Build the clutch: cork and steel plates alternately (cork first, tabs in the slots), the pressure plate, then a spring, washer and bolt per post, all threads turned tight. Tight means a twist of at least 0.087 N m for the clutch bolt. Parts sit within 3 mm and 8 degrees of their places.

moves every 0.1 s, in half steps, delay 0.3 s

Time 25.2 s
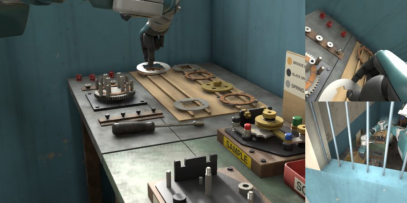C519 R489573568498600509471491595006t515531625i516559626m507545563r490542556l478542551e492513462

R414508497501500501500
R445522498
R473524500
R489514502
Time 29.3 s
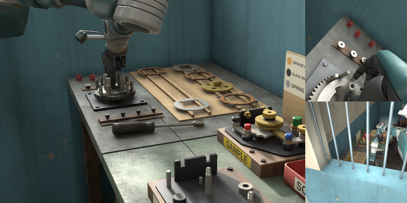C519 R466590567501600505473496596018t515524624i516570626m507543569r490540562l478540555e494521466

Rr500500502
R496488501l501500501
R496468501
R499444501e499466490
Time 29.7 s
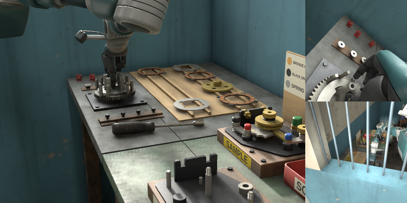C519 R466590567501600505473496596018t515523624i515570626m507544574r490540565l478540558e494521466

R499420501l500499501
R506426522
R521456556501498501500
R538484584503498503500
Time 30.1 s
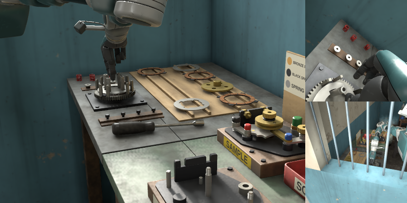C519 R466579567501600505473496596019t515523624i515570626m507544574r490540566l479540559e494515465

R543498593504500502500
R540506593504500502500
R539510591505498503500e524506578
R542514592507498502500
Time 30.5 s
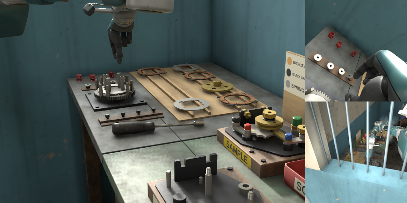C519 R473573582500600506472494596019t515523624i515570626m507544574r490540566l478539560e500514478

R543514590506500500500
R542516592504500502500
R542518592505500503500
R539520589506500500500
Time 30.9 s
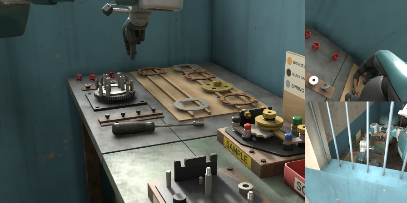C519 R483576602498599510471490595019t515523624i515570626m507544574r490540566l478539560e505516495

R537524583504500499500
R529526565e492526560
R516532536e494520538
R505526514501500499500e496512517
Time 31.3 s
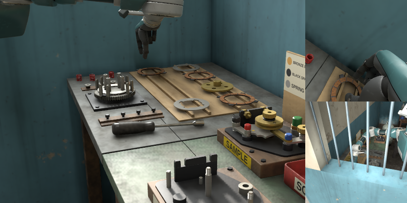C519 R492580621496599513471487595019t515523624i515570626m507544574r490540566l478539560e505522512

R498514504e497512505
Re499504501
hold
hold
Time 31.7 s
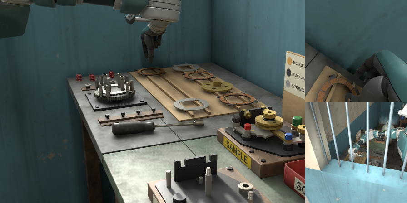C519 R494586626496599513471486595019t515523624i515570626m507544574r490540566l478539560e504525518

R494512514t500504500i500496499
R491528526i501494499
R489540526t500501500i500497500
R492542518t500501500i500499500
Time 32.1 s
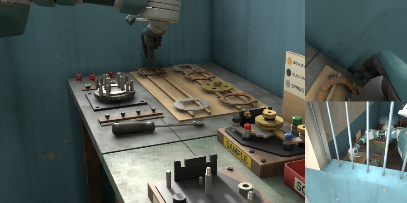C519 R494587627496599513471486595018t515524624i515569626m507544574r490540566l478539560e504526519

R494532508t500508498i501493498m500500498r500500498l501500499
R497520503t500501500i500498500m499500500r500499500l501500500
R497508500t500505499i501494499m500500499r500500499l500500499
Rt500497501i499504501m500500501r500500501l500500501
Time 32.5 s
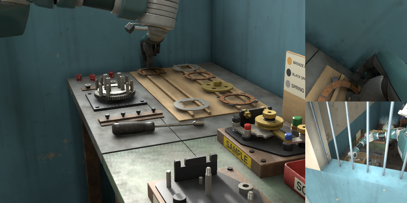C519 R493595631496599513471486595011t515528624i515565625m507544574r490540566l479539559e502531523

R497500500500500500500m500500501
hold
hold
R499502501
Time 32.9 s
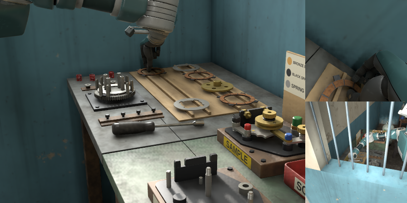C519 R493596631496599513471486595010t515529624i515564625m506544574r490540566l479539560e501532523

R499504501
R497508500
R497500500t499499500
hold
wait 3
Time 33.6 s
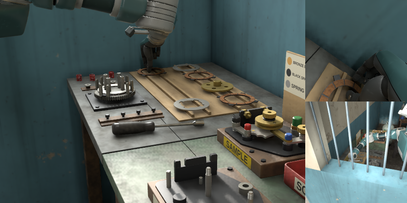C519 R493596631496599513471486595012t515528624i515565625m506544574r490540566l479539560e501532524

hold
Rt499500500i500499500
Rt499504500i500496500
Rt500504500
Ri500496500
Rt500503500i500496500
Rt500503500i500496500
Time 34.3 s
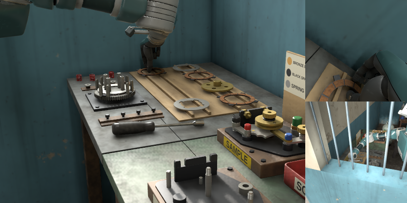C519 R493596631496599513471486595008t515530624i515563625m506544574r490540566l479539560e501532524

Rt500503500i501495500
Rt500503500i501495500
Ri500497499
Rt501507498i501493497m500500498r500500498l500501498
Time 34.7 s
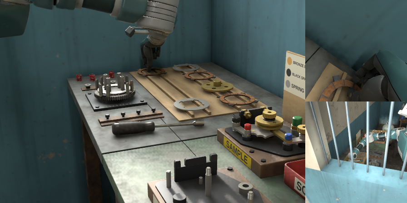C519 R493596631496599513471486595003t515533624i516559626m506544574r490540566l479539560e501532524

Rt501512496i502488495m500500497r500500497l501500497
Rm500500497l501500497
Rt501512496i502488496m500500497r500500497l501500497
Rm500500497r500500497
Rm500500497r500500497l500500498
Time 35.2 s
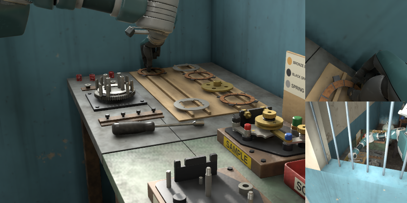C519 R493596631496599513471486595001t515535624i516557625m506544572r490540564l479539557e501532524

R497498500m500500497r500500497l500500498
R497490500
R497478500m500500497r500501497l500501498
R493458493
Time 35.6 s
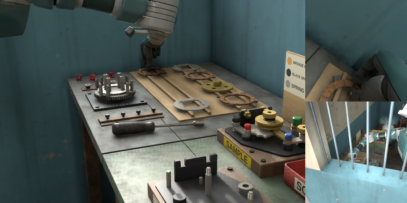C519 R493596631496599513471486595001t515535624i516557625m506544568r490540560l479539555e501532523

R487442479
R477442453t502512496m500500497r499501498l500501498
R467452427e514464429
R461460411e510464416
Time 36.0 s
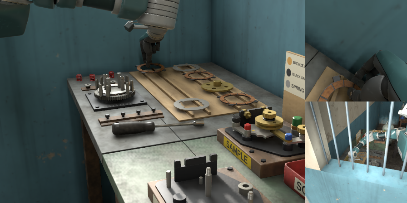C519 R492588629496599513471486595001t515534624i516557625m506544565r490541558l479540553e503528520

R458462408m500501499r500502499l500501500e503472414
R457464410e498476413
R458464411e492480410
R458470408e487480407
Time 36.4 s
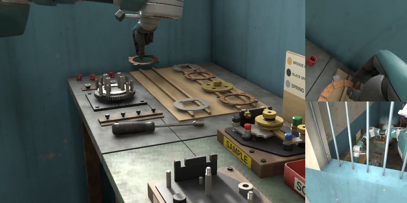C519 R485579612496599514471486595001t516534624i516557625m506545563r490542556l478541551e505520503

R457476407e480486405
R456486406500498503500e471490405
R456492406e464492403
R457500407500500500500e457494404
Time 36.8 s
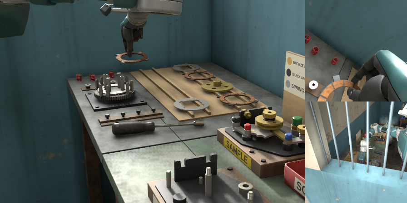C519 R476572592496599514471486595002t516534624i516557625m506545563r490543556l478542551e502516484

R459504413e452494411
R470514436
R481524466
R492522488
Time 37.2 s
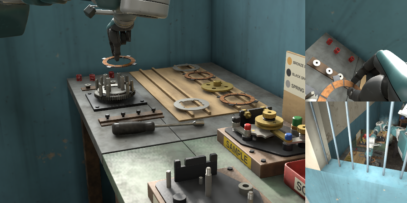C519 R467572572496599515471485594002t516534624i516557625m506545563r490543556l478542551e493515464

hold
hold
hold
R496510501497498500500
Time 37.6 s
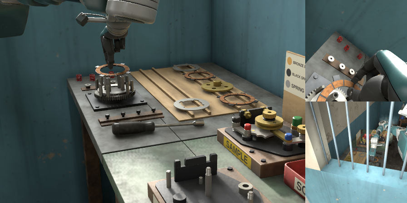C519 R465575567496599515471485594002t516534624i516557625m506545563r490543556l478542551e490516459

R497520503
R497524503496498498500
R497524503
R496524501496498498500
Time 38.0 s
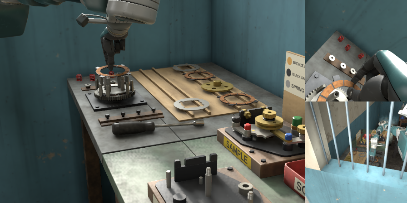C519 R465578567495599513470486594002t516534624i516557625m506545563r490543556l478542551e491516460

R496524501
R497524503
R499524501
R497522500
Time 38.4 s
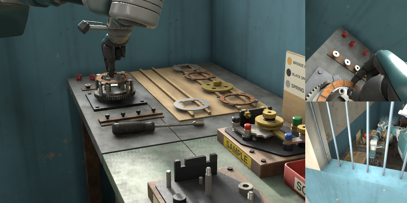C519 R465583567496599511469489594002t516534624i516557625m506545563r490543556l478542551e492518463

R497520500
R496512501
hold
R497500500
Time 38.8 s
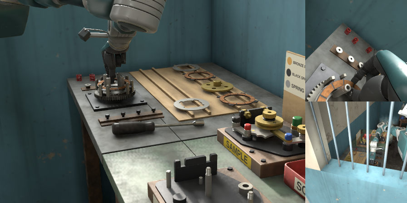C519 R465588567496599511469489594002t516534624i516557625m506545563r490543556l478542551e492520463

hold
Rt500509497i501491497
Rt500503499i500497499
Rt500499500i500501500
